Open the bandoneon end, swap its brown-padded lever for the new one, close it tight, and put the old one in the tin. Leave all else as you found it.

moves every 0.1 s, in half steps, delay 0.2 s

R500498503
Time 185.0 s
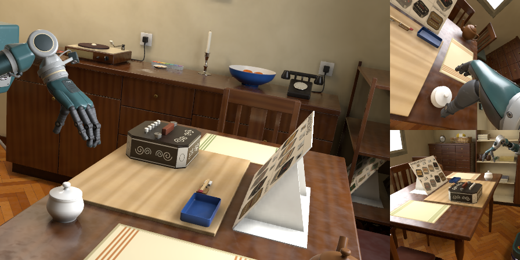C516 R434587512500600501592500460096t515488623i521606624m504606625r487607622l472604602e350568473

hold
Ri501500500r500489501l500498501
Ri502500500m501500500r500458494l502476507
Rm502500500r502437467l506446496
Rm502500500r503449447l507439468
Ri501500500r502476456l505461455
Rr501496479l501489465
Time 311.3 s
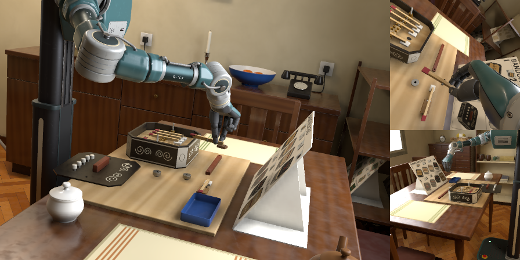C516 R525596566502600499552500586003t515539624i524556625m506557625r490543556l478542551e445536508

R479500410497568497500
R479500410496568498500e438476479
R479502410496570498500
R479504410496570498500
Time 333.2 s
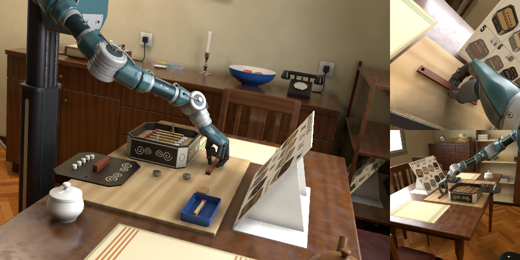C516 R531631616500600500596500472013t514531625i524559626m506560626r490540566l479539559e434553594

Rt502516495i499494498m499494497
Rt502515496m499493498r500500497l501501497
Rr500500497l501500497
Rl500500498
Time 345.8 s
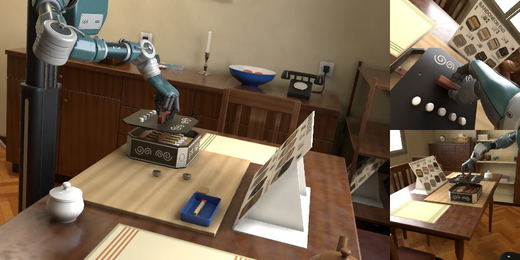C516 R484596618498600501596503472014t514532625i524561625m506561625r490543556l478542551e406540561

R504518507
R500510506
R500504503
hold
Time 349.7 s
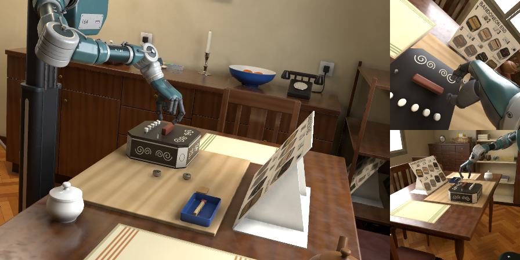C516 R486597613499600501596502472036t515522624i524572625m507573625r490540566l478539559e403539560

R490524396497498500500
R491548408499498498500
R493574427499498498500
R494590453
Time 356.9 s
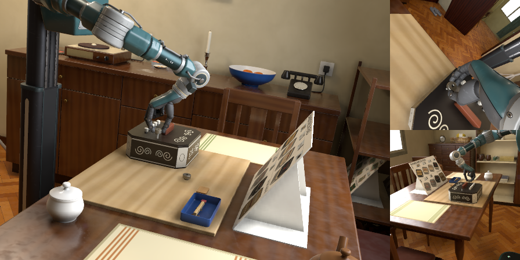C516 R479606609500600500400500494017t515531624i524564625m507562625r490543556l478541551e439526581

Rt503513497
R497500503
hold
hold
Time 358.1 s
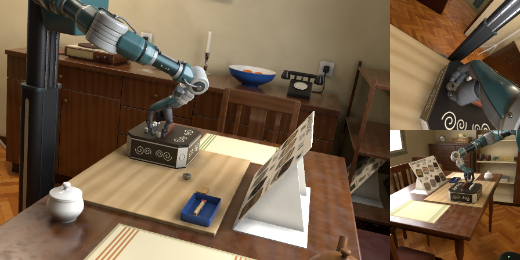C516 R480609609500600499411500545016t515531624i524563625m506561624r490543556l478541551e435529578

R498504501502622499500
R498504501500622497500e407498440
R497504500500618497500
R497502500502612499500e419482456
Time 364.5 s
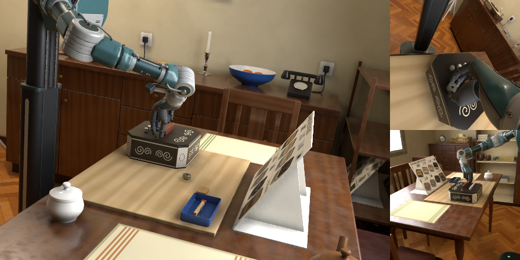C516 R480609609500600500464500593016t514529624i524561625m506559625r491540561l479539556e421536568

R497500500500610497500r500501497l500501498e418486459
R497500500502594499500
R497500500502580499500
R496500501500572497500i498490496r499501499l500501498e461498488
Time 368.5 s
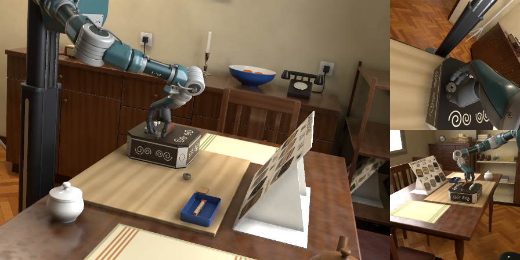C516 R479608610500600501414500550025t515526625i524567625m506566626r491540566l478539559e427539574

R497502503498438501500t499500499i500496500m500495500e531468518
R497500503498472501500i500495500m500494499
Ri500495500m500494500
Ri499500500m500495500
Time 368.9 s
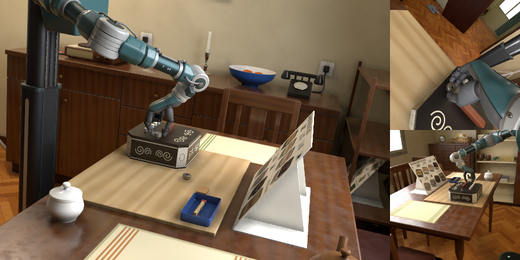C516 R479609609500600501400500495020t515526624i524563625m506560626r491540566l478539559e436534580

Rt500506499i499498499m500499499
R501500502497520500500t501513497i499495498m500496497r500501498l501501498
R501500502499552498500t502517496i499492498m500494496r500500497
R500500500499584498500t502512497i499493498l501501497
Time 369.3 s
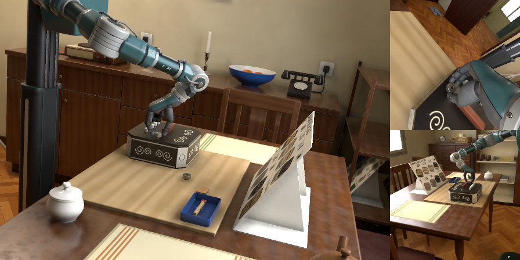C516 R479609609500600500400500495018t515527624i524562625m506558626r491540566l478539559e436533581

R500500500499606498500t502512497r499500497e456516464
R500500500500616500500t503514496i499492497m499492496r499500497l500500498
R500500500502620499500t503516495i498491497m499491496r500500497l500500498e427512444
R500500500500622497500t503517495r500500497l500500498
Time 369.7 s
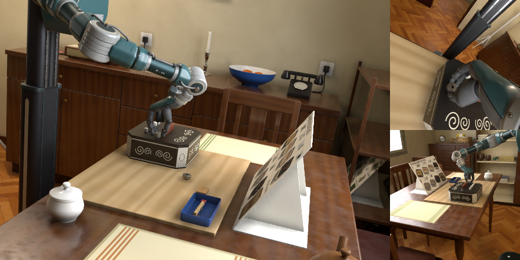C516 R479609610500600499418500557017t514528624i524561625m507559625r490540562l479540556e431536576

R497500500499622498500l500501498
R497500500500618500500t504517495r500501497l500501498e404500448
R497500500502614499500
R497500500500606497500i499491497l500501498
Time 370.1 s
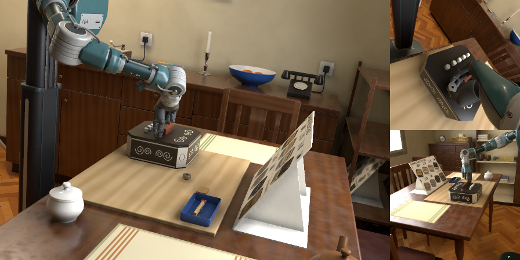C516 R480609609499600499492501600016t514529624i523561625m506558625r490540559l478540553e413539564

R496500501500592497500
R496500501499580498500r500501499
R495500504500574500500e458512494
R495500504500574500500e451546507
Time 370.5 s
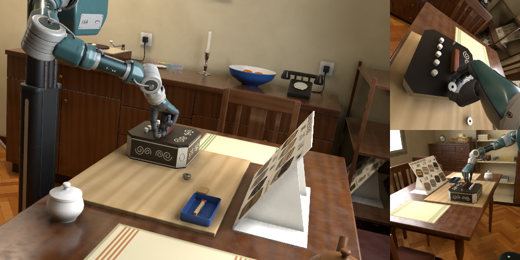C516 R480609609500600500561501579016t515529624i524561625m506558625r490541557l478542551e397537557

R494500505499578498500r499502499e447574524
R497500505499582498500e453592540
R495500504499590498500e467594551
R495500504499600498500
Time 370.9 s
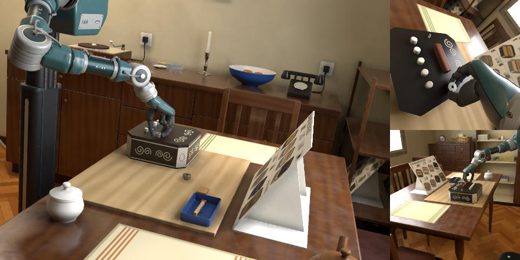C516 R480609608499600500594501534016t514529624i524561625m506558625r490543556l478542551e388545558

R497500505497610500500
R497498505497616500500t503514496i499492497m499492496
R497498505499608498500t501506499i499497499m500497499
R498498504499590498500t500499500i500501500m500501500e545548572
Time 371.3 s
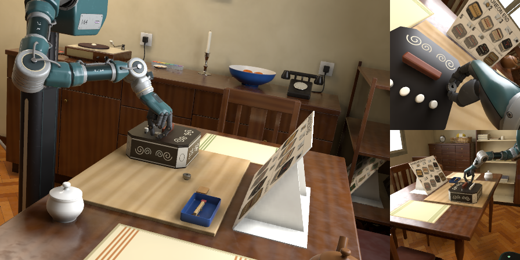C516 R480609608499600501592501461016t515529624i524561625m506558625r490543556l478542551e385563570

R498498504497556500500
Rt501499500i500502500m500502500
Rt501498500i500503500m500502500
Rt501496500i500505500m500505500
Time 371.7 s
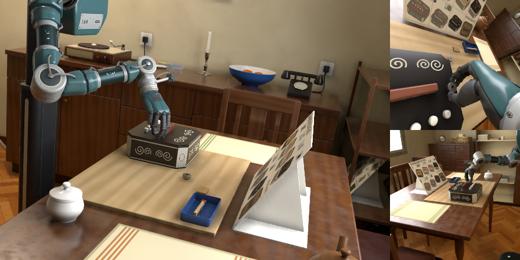C516 R479609608500600500558500419020t514527624i524563625m506560626r490543556l478542551e393574584

R500498503498476501500t501495500i500505500m500508500r500499502l500500503
R500498503498442501500t500498500r500498506l501498505
R500498503500410500500t500501500r500498504l500499503e454446424
R500496503501392502500i500501500r500498506l501498505
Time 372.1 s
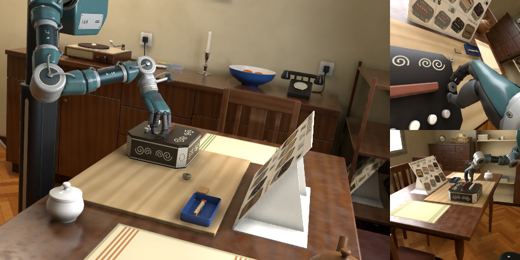C516 R480609608499600500568500427030t515523624i524568625m506567626r490543557l478542552e393573584

R500494503501388502500r500499505
R500492506503390500500
R500492506503398500500l500500502e499418443
R500492503503406500500r500500501e518422453
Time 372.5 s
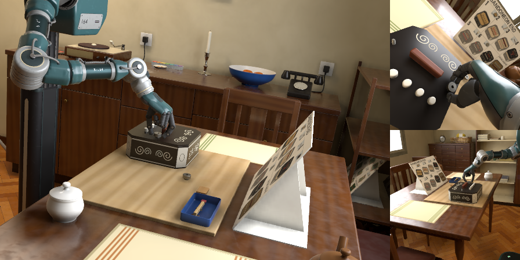C516 R480609608499600499600501495030t515524624i524569625m506569626r490540564l479539558e385561568

R500494503503412500500e533422462
R500496503503416500500e543432474
R500496500503418500500
R500496503503418500500
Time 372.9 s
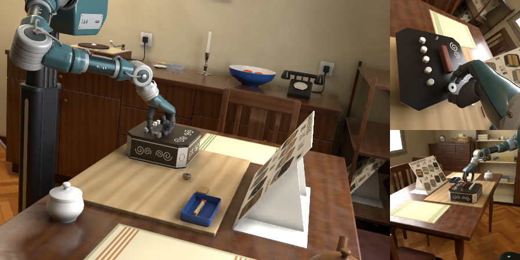C516 R480608609499600499580502560030t515524624i524569625m506569626r490540566l478539560e389544558

R500498506503410500500
R500498506500396500500
R497502505501386502500
R498504507501380502500e602498550
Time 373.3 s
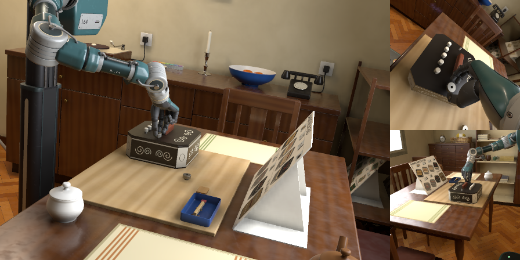C516 R480607609500600499528501596030t515524624i524569625m506568625r490540566l478539560e399541559

R498506507500378503500m500503500
R498504504498378501500m500499500e599480558
R494504502498380501500t500504500i500495500m500495500
R494502500496380501500e571478553
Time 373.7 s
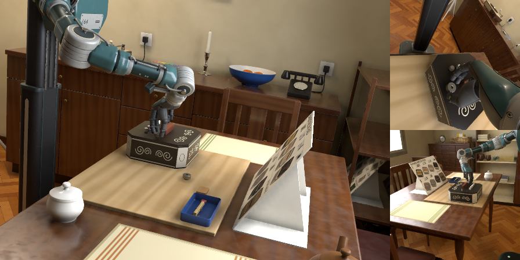C516 R480608610500600501444499583030t515524624i524569625m506569625r490540566l478539560e418541569

R496502501496390501500t500504500i500495500m500495500
R497500500497406503500t500499500i500495500m500495500
R497500500498436501500i500495500m500495500
R498500501497472500500i500495500m500495500
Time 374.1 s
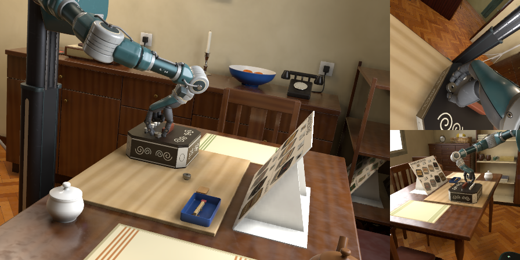C516 R479609610500600501401500514022t515526624i524564625m506564625r490540566l478539560e433536579

R498500501497494500500i499500500m500495500
Rm500494500
R501500502500520500500t500505499i499496499m500498499
R501500502500552500500t501511498i500493498m500496497r500500498l501500498e489504491
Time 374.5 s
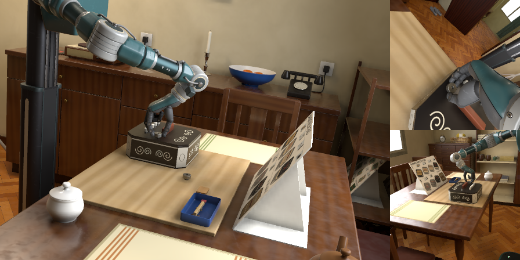C516 R478609609500600500400500494021t515524624i524562626m506558626r490540566l478539560e435536581

R501500502499584498500t501516496i499490497m499493495r500500497
R501500502499606498500t503518495i498490497m499490495l501501497
R501500502499618498500r500500497e440518454
R501500502499622498500t504517495i498489496r500500497l501500498
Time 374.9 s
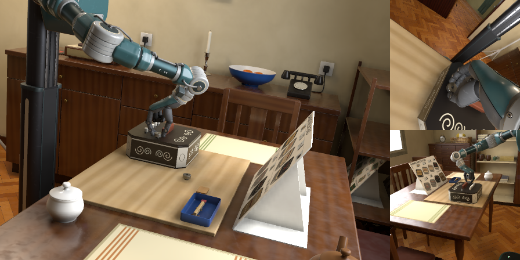C516 R479609610500600500407500537017t514528624i524560625m506558625r490540563l479539558e433537579

R500500500499622498500l500500498
R499500498502622499500r500500497l500500498e404508442
R499500498500622497500
R497500497500620497500t503518495r500501497l500501498
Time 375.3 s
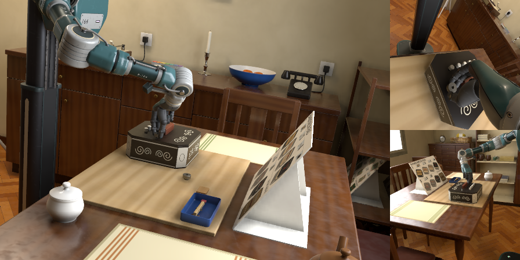C516 R480609610499600499470501595016t514528624i524560625m506557625r490540561l479540555e418541568

R497498497500610497500e417488463
R496498498502596499500
R497500500502588499500t504517495i498488496r500501498l500501498e440516491
R496500501502584499500e437552509
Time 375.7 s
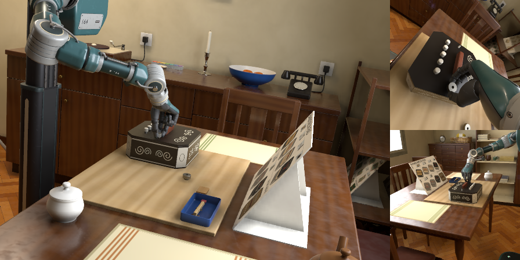C516 R480609609500600499550501587016t514528624i524560625m506558625r490541558l478541553e399539558

R494498502499584498500e441574526
R497498503499584498500m500491496r500502499e448590544
R495500504499594498500e458602565
R494498502499608498500
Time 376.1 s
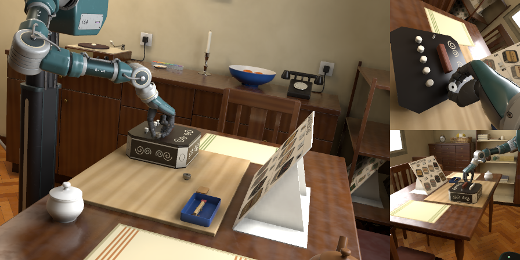C516 R480609609499600500591501542016t514528624i524560626m506558625r490542556l478542551e387548560

R494500502497618500500
R495500504497620500500t504516496
R495498504499612498500t502508498i499494498m500496498
R495498504499596498500t499500500i500501500m500501500
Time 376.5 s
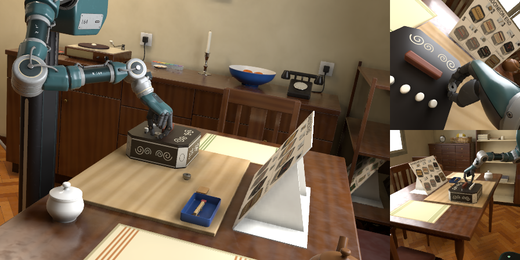C516 R480609608499600500594501465016t514528624i524560626m506558626r490543555l478542551e382568574

R495498504497564500500t500499500
R498498504498528501500t500498500i500502500m500501500
Rt501498500i500502500m500501500
Rt501497500i500503500m500502500
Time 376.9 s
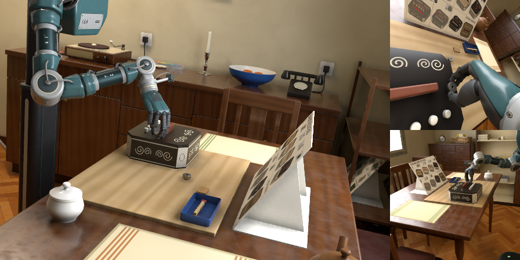C516 R479609608500600500559500419020t513527624i524563626m506561626r490543555l478542551e390579591

Rt501495500i500507500m500510499r500499502l500499501
Rt501498500i499505499m500508499r500498506l501498505
Rt501500500r500498505l500499504
Ri500501500m500501500r500499507l501498504
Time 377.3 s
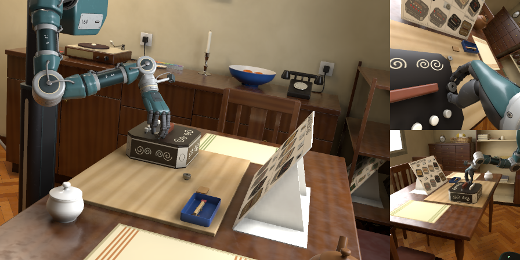C516 R479609608499600500558500419029t514523624i524568626m506567626r490543557l478541552e391580592

R498500501500480500500r500499505l501498503e488488476
R498500501500450500500r500499504l501499503
R500498500500418500500
R500496503500394500500r500500501l500500501e454436405
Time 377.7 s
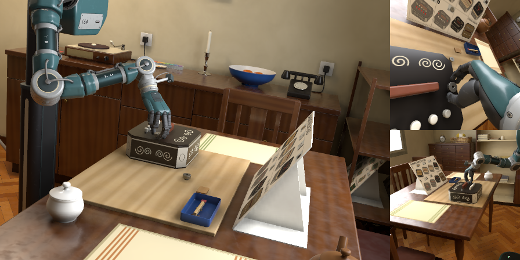C516 R479609608499600500566500425031t515524624i524570626m507570625r490540564l479538557e390579591

R498494504500384500500l500500501
R498492504503386500500
R501492504503394500500
R501492504503402500500e524406435
